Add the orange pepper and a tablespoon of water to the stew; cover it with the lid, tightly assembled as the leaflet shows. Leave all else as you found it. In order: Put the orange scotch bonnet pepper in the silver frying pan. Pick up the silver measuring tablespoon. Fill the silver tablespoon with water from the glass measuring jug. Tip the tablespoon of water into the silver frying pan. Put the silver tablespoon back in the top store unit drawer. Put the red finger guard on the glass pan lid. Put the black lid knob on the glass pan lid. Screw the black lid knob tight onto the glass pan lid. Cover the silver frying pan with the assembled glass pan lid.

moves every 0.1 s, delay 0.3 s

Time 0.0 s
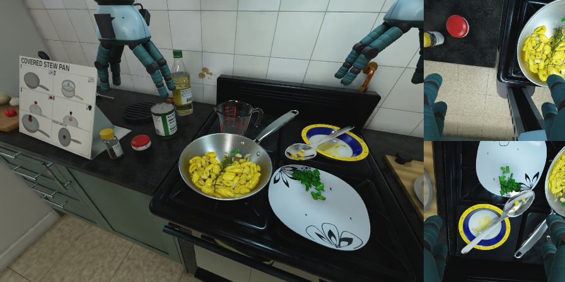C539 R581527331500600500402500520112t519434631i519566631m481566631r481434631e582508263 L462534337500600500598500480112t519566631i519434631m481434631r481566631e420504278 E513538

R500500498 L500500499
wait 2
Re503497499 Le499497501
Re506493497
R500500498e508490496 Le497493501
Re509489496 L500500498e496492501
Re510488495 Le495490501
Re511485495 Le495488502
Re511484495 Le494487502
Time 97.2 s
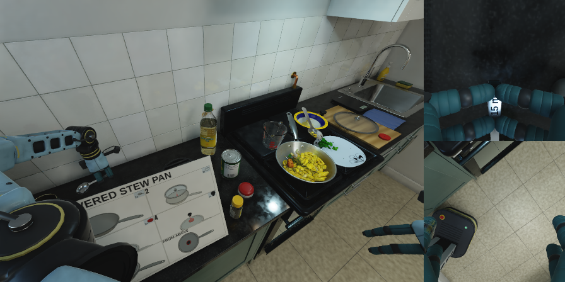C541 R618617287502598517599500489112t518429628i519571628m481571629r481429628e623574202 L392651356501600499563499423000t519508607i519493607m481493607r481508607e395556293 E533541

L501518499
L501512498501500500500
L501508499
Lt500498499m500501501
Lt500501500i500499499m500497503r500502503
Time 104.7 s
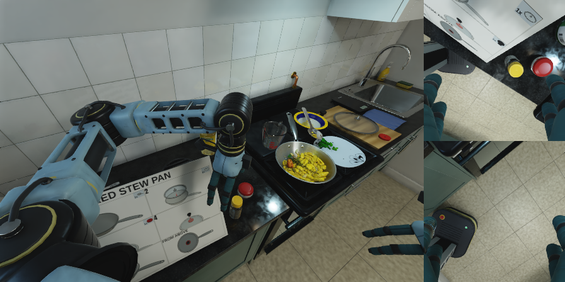C541 R618617287502598517599500489112t518429628i519571628m481571629r481429628e623574202 L512600318500600500544500590112t519566631i519433631m481434631r481566631e438559327 E533541

B515482507
B517479508
B520477510
B522475511
L500500499 B524472511
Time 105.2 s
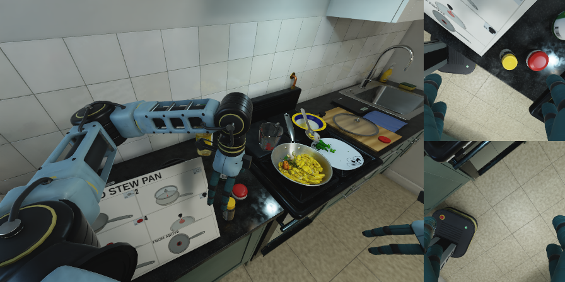C541 R617617287502598517599500489112t518429628i519571628m481571629r481429628e622574202 L512600318500600500544500590112t519566631i519433631m481434631r481566631e438559327 E533541

B526469512
B528466513
B530464515
B532462516
B534461516
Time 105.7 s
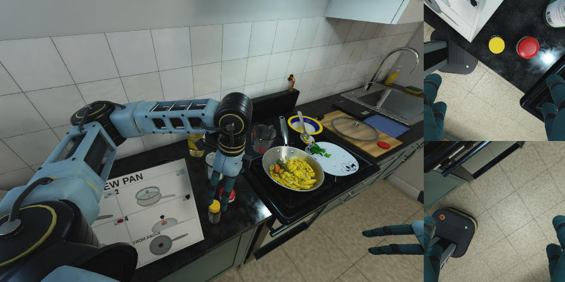C541 R618617287502598517599500489112t518429628i519571628m481571629r481429628e622574202 L512600318500600500544500590112t519566631i519433631m481434631r481566631e438559327 E533541

B536459517
B538456518
B539454518
B540453519
B542451520
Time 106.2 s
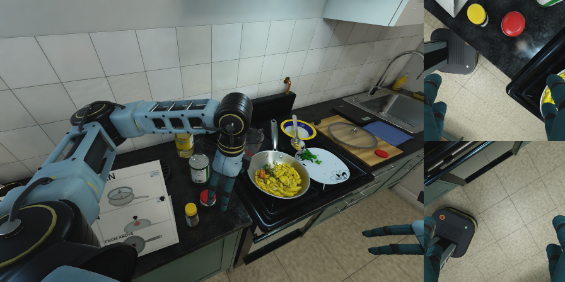C541 R617617287502598517599500489112t518429628i519571628m481571629r481429628e622574202 L512600318500600500544500590112t519566631i519433631m481434631r481566631e438559327 E533541

B543450521
B545449521
B546447521
B547445522
B547445523
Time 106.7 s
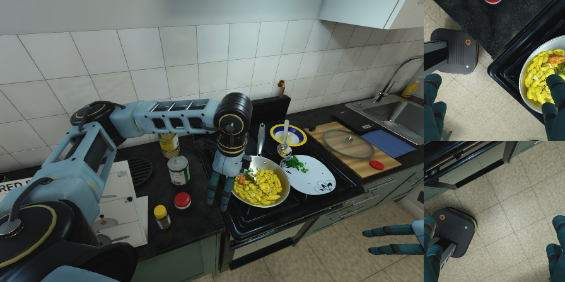C541 R617617287502598517599500489112t518429628i519571628m481571629r481429628e622574202 L512600318500600500544500590112t519566631i519433631m481434631r481566631e437559327 E533541

B548444523
B549443523
B550443523
B550443524
B550442524
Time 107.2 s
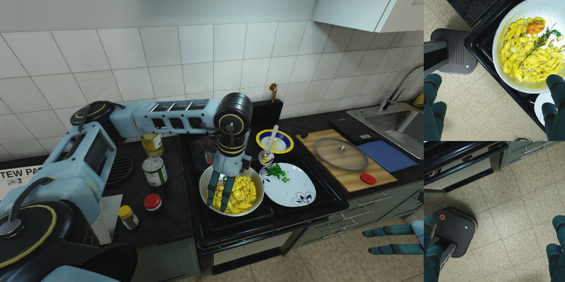C541 R617617287502598517599501489112t518429628i519571628m481571629r481429628e626574204 L512600318500600500544500590112t519566631i519433631m481434631r481566631e440559327 E533541

B550442524
B551442524
B551441524
B550441524
B550442523
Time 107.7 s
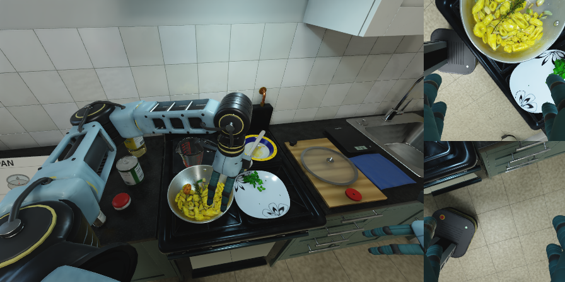C541 R617617287501598517599501489112t518429628i519571628m481571629r481429628e626574204 L512600318500600500544500590112t519566631i519433631m481434631r481566631e440559327 E533541

B550443523
B549444523
B548444523
B548445523
B547446522
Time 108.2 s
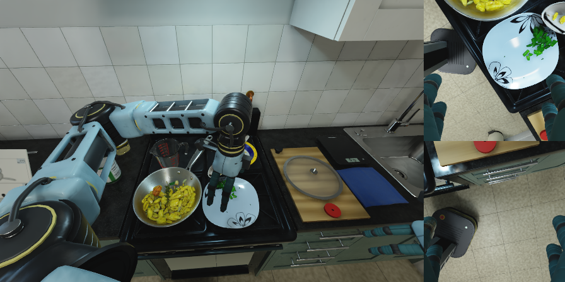C541 R617617287501598517599501489112t518429628i519571628m481571629r481429628e622574202 L512600318500600500544500590112t519566631i519433631m481434631r481566631e437559327 E533541

B546447522
B545448521
B544449521
B542451520
B541452520
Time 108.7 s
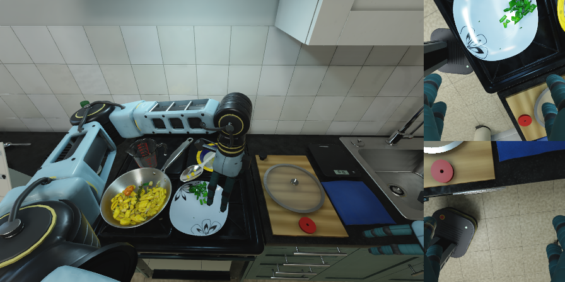C541 R617617287501598517599501489112t518429628i519571628m481571629r481429628e622574202 L512600318500600500544500590112t519566631i519433631m481434631r481566631e437559327 E533541

B539454519
B538456518
B536458517
B534460516
B532462515
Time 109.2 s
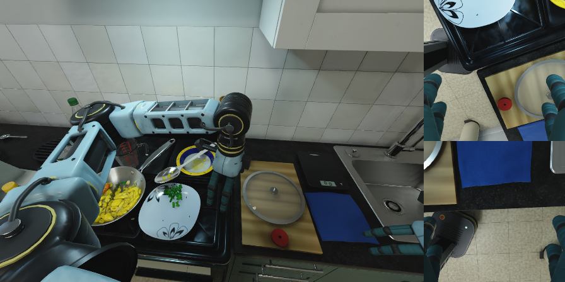C541 R617617287501598517599501489112t518429628i519571628m481571629r481429628e622574202 L512600318500600500544500590112t519566631i519433631m481434631r481566631e437559327 E533541

B531464515
B529466514
B527468513
B524471511
B522474510
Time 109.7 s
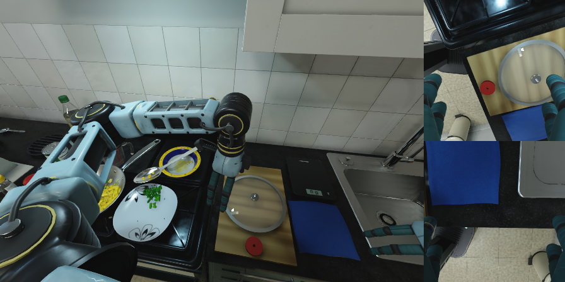C541 R617617287501598517599501489112t518429628i519571628m481571629r481429628e622574202 L512600318500600500544500590112t519566631i519433631m481434631r481566631e437559327 E533541

B520476510
B518479509
B516482508
B514484506
B511486505
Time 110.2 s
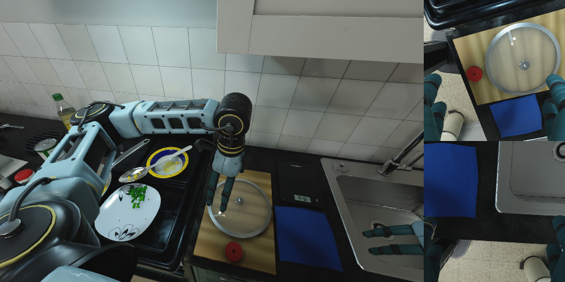C541 R617617287501598517599501489112t518429628i519571628m481571629r481429628e622574201 L512600318500600500544500590112t519566631i519433631m481434631r481566631e437559327 E533541

B508490504
B506493503
B504495502
hold
hold
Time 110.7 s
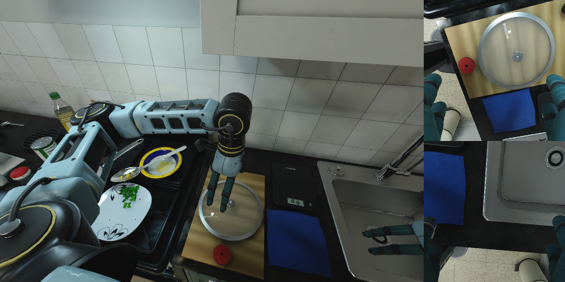C541 R617617287501598517599501489112t518429628i519571628m481571629r481429628e621573201 L512600318500600500544500590112t519566631i519433631m481434631r481566631e436559327 E533541

hold
L498510494500507500500t500498500i500503500m500502500r500498500
L497521488500515500500t500496501i500507502m500507502r500493502
L496536480500525500500t500495500i500505500m500505500r500494500
L495546475500533500500t500490500i500510500m500510500r500489500
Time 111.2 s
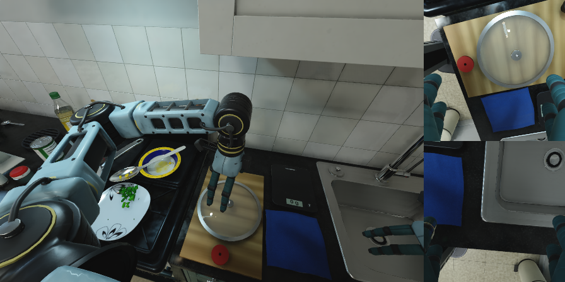C541 R617617287501598517599501489112t518429628i519571628m481571629r481429628e622574201 L512600318500600500544500590112t519566631i519433631m481434631r481566631e437559327 E533541

L494552471500538500500t500498501i500503501m500503501r500497501
L494554469500540499500t500496501i500507502m500507502r500493502
L494555468500540499500t500492499i500508499m500508499r500492499
L494555468500540499500t500499500i500501500m500501500r500498500
L494556468500540500500t500498500i500505500m500505500r500494500
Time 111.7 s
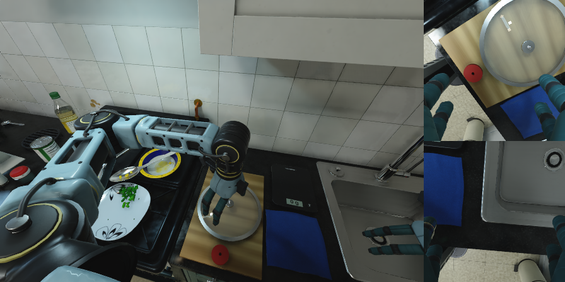C541 R617617287501598517599501489112t518429628i519571628m481571629r481429628e622574202 L511617309499600500576500565099t519558632i519442632m481442632r481557632e436567326 E533541

L494554469499539500500t500494499i500504499m500504499r500495499
L494548473499535499500t500491499i500508499m500508499r500491499e507517496
L495538478500528499500t500491499i500508499m500508499r500492499
L496524486500518499500i500509499m500509499r500497499
Lt500495500i500504500m500504500r500496500
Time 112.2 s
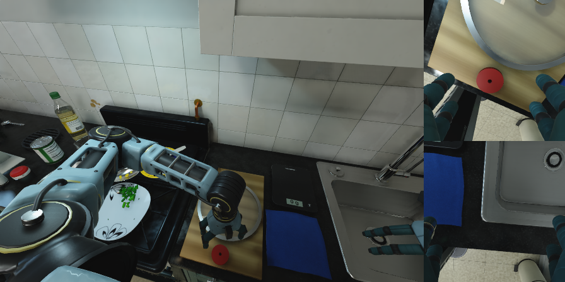C541 R617617287501598517599500489112t518429628i519571628m481571629r481429628e622574202 L509638298499600500598501520087t519553632i519449632m481449632r481550632e438575325 E533541

Lt500496500i500504500m500504500r500497500
Lt500496500i500504500m500504500r500494500
Lt500499500i500500499m500501500r500499500
Lt500496500i500506500m500506500r500494500
L499506499t500498500i500503500m500503500r500497500
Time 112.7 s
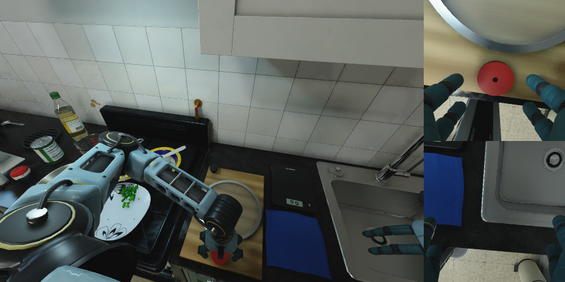C541 R617617287501598517599501489112t518429628i519571628m481571629r481429628e622574202 L508648293500600500600500493068t519542631i519458631m481458631r481542631e440578324 E533541

L499518499t500493499i500510499m500510499r500490499
L499526499t500498500i500503500m500503500r500497500
L499528499i500499500m500499500r500501500
L499522499
L499514499t500501500
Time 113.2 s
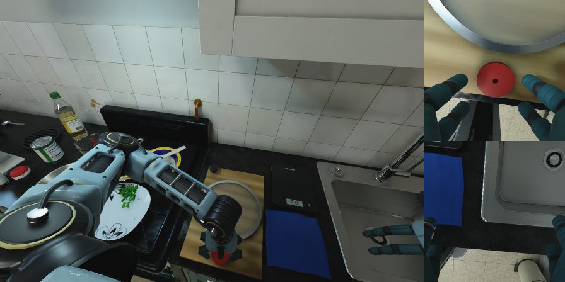C541 R617617287501598517599501489112t518429628i519571628m481571629r481429628e622574202 L508650293500600500600500494058t519537631i519464631m481464631r481536631e440579324 E533541

hold
hold
hold
Lt500489500i500511500m500512500r500489500
Lt500495500i500508500m500508500r500493500
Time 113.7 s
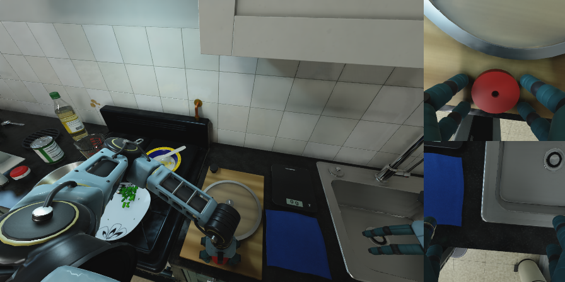C541 R617617287501598517599501489112t518429628i519571628m481571629r481429628e622574202 L508658292500600500600500494057t519536631i519463631m481463631r481536631e441582323 E533541

Lt500490499i500516498m500516498r500485498
L499502500t500486496i500522494m500524494r500478494
Lt500486496i500520494r500478494
Lt500487497i500520495m500517496r500481495
Li500520495
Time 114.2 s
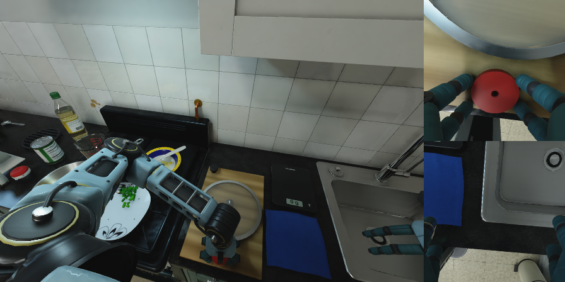C541 R617617287501598517599501489112t518429628i519571628m481571629r481429628e622574202 L508658293500600500600500493044t519531631i519470631m481467631r481531631e441582323 E533541

Li500519495
hold
hold
L500494502
L501485505
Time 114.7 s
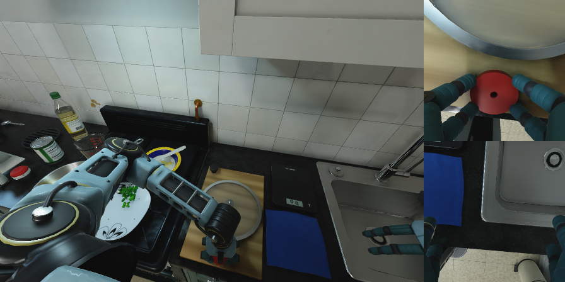C541 R617617287501598517599501489112t518429628i519571628m481571629r481429628e622574202 L508658293500600500600500494038t519527630i519472630m481474630r481526630e441583323 E533541

L503472511i500521494m500517495
L505465518
L509466531
L513472545
L516479556i500520495
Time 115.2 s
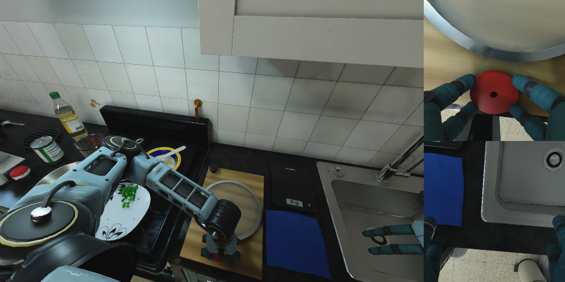C541 R617617287501598517599501489112t518429628i519571628m481571629r481429628e622574202 L509654294500600500600500494038t519527630i519472630m481473631r481526630e440581323 E533541

L517484560
L515488554e508487505
L512490544
L508494527
L503497513
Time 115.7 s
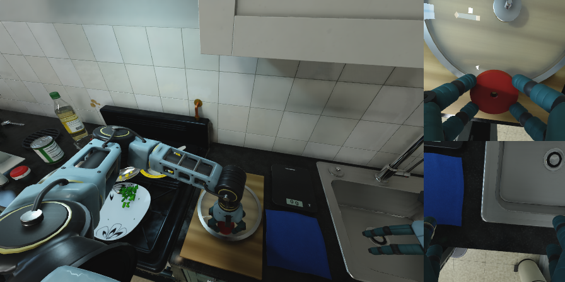C541 R617617287502598517599500489112t518429628i519571628m481571629r481429628e622574202 L514643312500600500600500494038t519527630i519473631m481473631r481526630e440574325 E533541

hold
hold
hold
hold
L500499506
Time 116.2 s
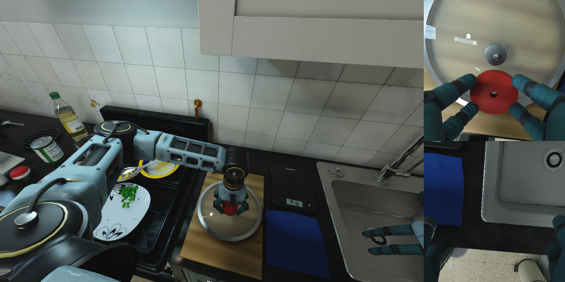C541 R617617287501598517599501489112t518429628i519571628m481571629r481429628e622574201 L517641324500600500600500494038t519527630i519473631m481473631r481526630e442571326 E533541

L501499513
L503500521
L503501526
L503504521
L501508512
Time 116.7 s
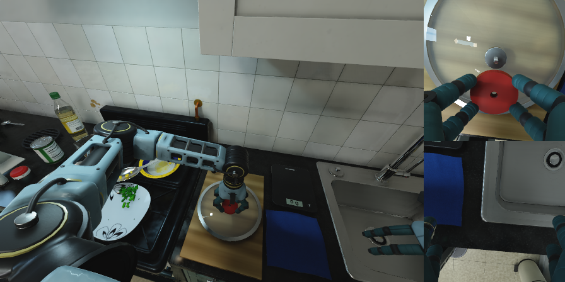C541 R617617287501598517599501489112t518429628i519571628m481571629r481429628e622574202 L517641327500600500600500494038t519527630i519473631m481473631r481526630e442571327 E533541

L500511504
L499513500
L499513500t500489498i500521493
L499514499
L499512499
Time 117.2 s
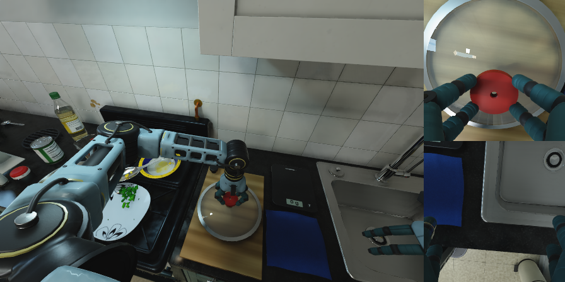C541 R617617287501598517599501489112t518429628i519571628m481571629r481429628e622574201 L518643333500600500600500494038t519527630i519473631m481473631r481526630e443572326 E533541

L499510499i500519494
hold
hold
hold
L499500499
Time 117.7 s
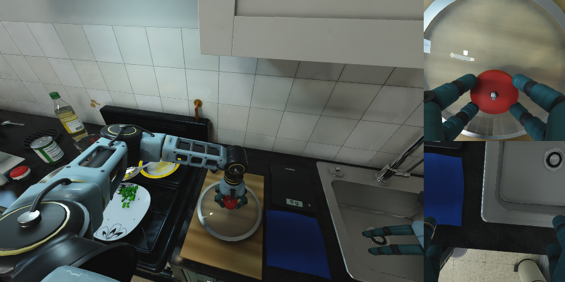C541 R617617287501598517599501489112t518429628i519571628m481571629r481429628e622574201 L518649333500600500600500494038t519527630i519473631m481474630r481526630e444574326 E533541

hold
hold
Lt500494499i500510498m500508498r500491498
Lt500499500i500499500m500499500r500499500
Lt500502500i500498500m500498500r500502500
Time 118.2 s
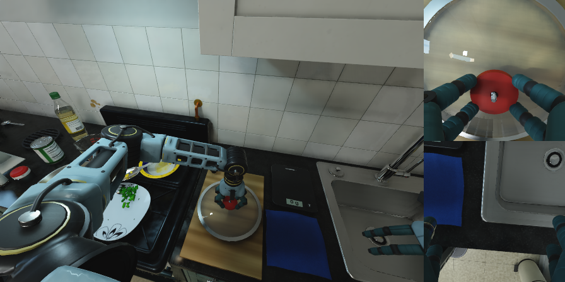C541 R617617287501598517599501489112t518429628i519571628m481571629r481429628e622574201 L518649333500600500600500494038t519527630i519473631m481474630r481526630e444574326 E533541

Lt500504500i500496500m500496500r500504500
Lt500508500i500493500m500493500r500508500
Lt500508500i500492500m500491500r500509500
Lt499505500i500495500m500494500r500506500
Li500498500
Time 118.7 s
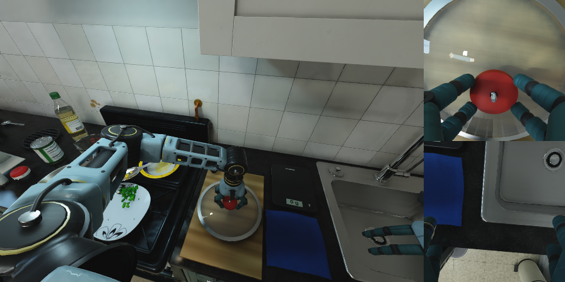C541 R617617287501598517599501489112t518429628i519571628m481571629r481429628e622574202 L518649333500600500600500494043t519529630i519470631m481471631r481528631e444574326 E533541

L499495499
L499488499
L497480507500493500500t500497500i500504500m500504500r500496500
L492476521500480500500t500493500i500511499m500511499r500490499
L486477537500465500500t500498500i500503500m500503500r500498500
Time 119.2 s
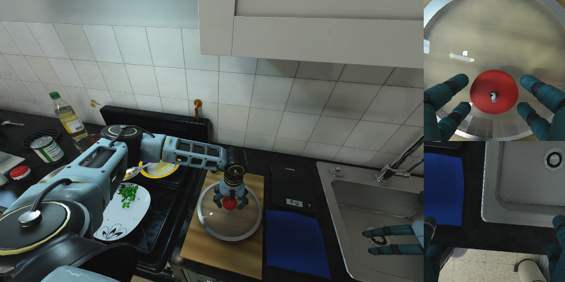C541 R617617287501598517599501489112t518429628i519571628m481571629r481429628e622574201 L518649333500600500600500494056t518536630i519464631m481464631r481536631e444574326 E533541

L481482550500452500500t500494500i500509499m500509499r500491499
L478489558500445500500t500498500i500502500m500501500r500498500
L477496562500441500500t500494499i500508499m500507499r500492499
L477502563500440500500t500500501i500498501m500498501r500502501
L477506562501440500500t500501501i500497501r500503501
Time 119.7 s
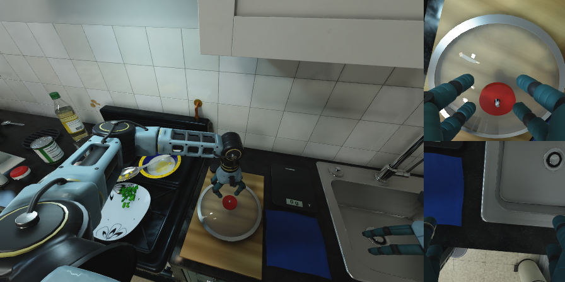C541 R617617287501598517599501489112t518429628i519571628m481571629r481429628e622574202 L514641343500600500597500526045t518532631i519470630m481470630r481530630e441571326 E533541

L478509557501445501500m500496501
L482509548501453501500
L486507534501466501500
L492504518502480500500
hold
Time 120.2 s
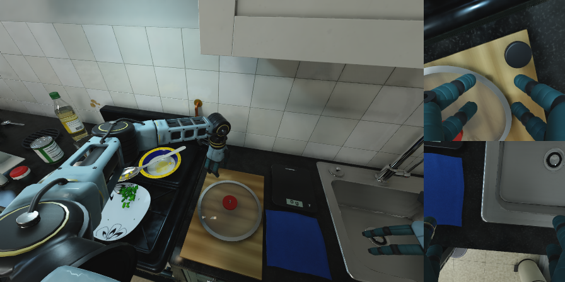C541 R617617287502598517599500489112t518429628i519571628m481571629r481429628e622574201 L505641368500600499546501589042t518530631i519471631m481471631r481529631e442572326 E533541

L499500501
hold
hold
L501511500t500499500i500501500m500501500r500499500
L501523501t500495499i500508499m500507499r500493499
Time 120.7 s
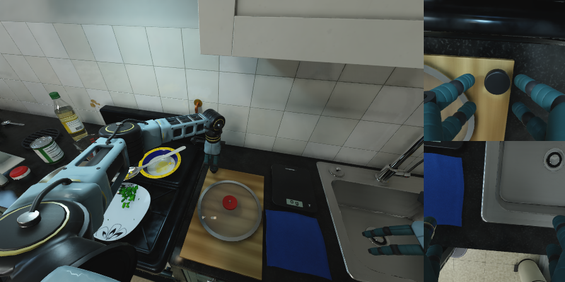C541 R617617287502598517599500489112t518429628i519571628m481571629r481429628e622574201 L501643377500600500516500599043t518530631i519471631m481470631r481530631e445572326 E533541

L501530501t500496500i500503500m500504500r500497500
L500528500t500492498i500511498m500510498r500489498
L499519499500500500500t501500500i500501500m500500501r500500501
Lt500501500i500498500
L499503499i500496501r500504501
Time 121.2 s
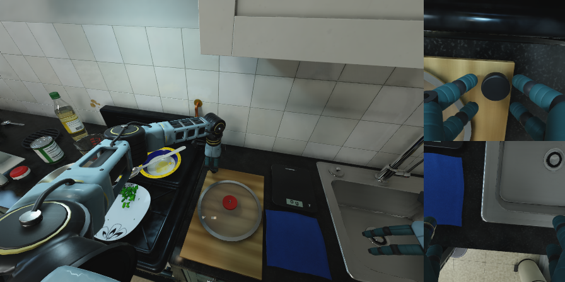C541 R617617287502598517599500489112t518429628i519571628m481571629r481429628e622574201 L502649378500600500517500599035t518526631i519475631m481474630r481526631e448575326 E533541

hold
Lm500499500
Lt500496500i500505500m500506500r500494500
Lm500506500r500495500
Lt500496500i500505500r500495500
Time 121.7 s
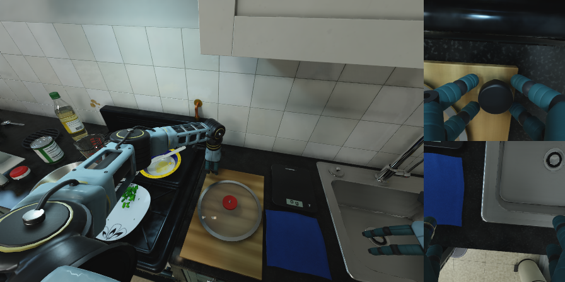C541 R617617287502598517599500489112t518429628i519571628m481571629r481429628e622574201 L502654378500600500517500599035t518526631i519475631m481475631r481526631e450577326 E533541

Lt500496500i500505500m500505500r500495500
Lt500496500m500503500
Lt500496499i500507498m500508497r500492497
Lt500491497i500515494m500518493r500482493
Lt500496498i500509496m500512495r500489495
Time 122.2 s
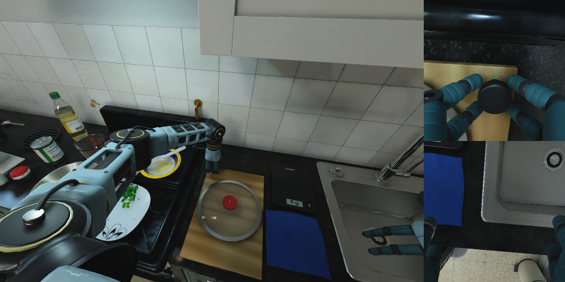C541 R617617287501598517599501489112t518429628i519571628m481571629r481429628e622574201 L502654378500600500517500599025t518521631i519480631m481480632r481521631e450577326 E533541

Lt500496498r500490496
Lr500489496
Lt500494498i500509497m500512496r500487496
Lt500493498i500512496m500514495r500484495
Lt500492497i500513495m500516494r500483493
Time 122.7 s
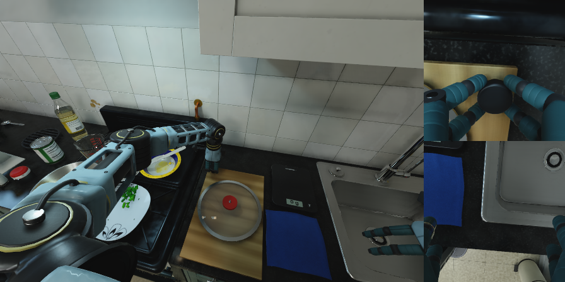C541 R617617287502598517599500489112t518429628i519571628m481571629r481429628e622574201 L502654378500600500517500599017t518518630i519484630m481483630r481519630e450577326 E533541

hold
Lt500493498i500512495m500515494r500484494
L500495497t500494498r500485494
L501487495
L502476491i500511496m500514495
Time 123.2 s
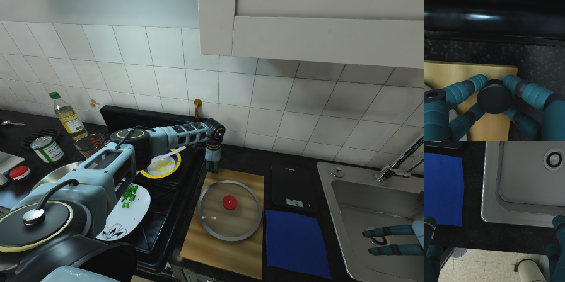C541 R617617287502598517599500489112t518429628i519571628m481571629r481429628e622574201 L502654378500600500517500599016t519517629i519484630m481483630r481518630e450577326 E533541

L503466487500499500500
L505462480500492500500t500493498i500512495m500515494r500484494e485483503
L508465473500481500500t500492497i500515494m500517493r500482493
L510474466499471500500t500490497i500517493m500520492r500480492
L511484462499464500500t500490496i500518492m500520491r500479491
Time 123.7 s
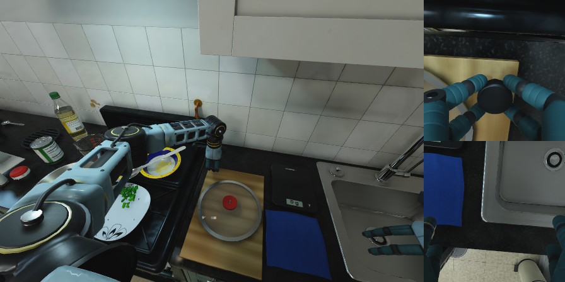C541 R617617287501598517599501489112t518429628i519571628m481571629r481429628e622574201 L503648376500600500516500599016t519517629i519484630m481483630r481518630e446574326 E533541

L511491462499460500500
L511494461499458500500i500516493m500519492r500480492
L511495461499458500500t499492497m500518492
L512496461499458500500
L512496461499458500500
